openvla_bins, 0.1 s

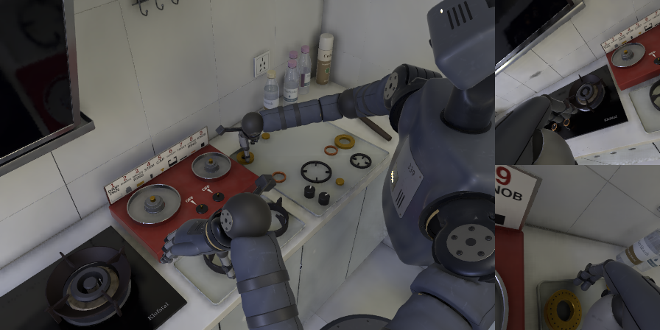R -7 -51 1515, 3 74 67, -14 -66 74, 71, tips 14 4 124, 24 89 125, 7 90 125, -10 40 66, -21 39 60. L -82 178 789, 2 74 67, 88 31 -37, 96, tips 15 12 123, 21 -106 124, 4 -106 125, -13 -107 122, -28 -104 102. Base. Camera 1026, -3 -74 -67

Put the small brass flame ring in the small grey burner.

129 132 131 128 128 128 187 128 128 128 128 128 128 128 128 128 128 128 128 128 128 128 128 128 128 128 128 128 255 128 128 128 128 128 128 128 128 128 128 128 128 128 128 128 128 128 128
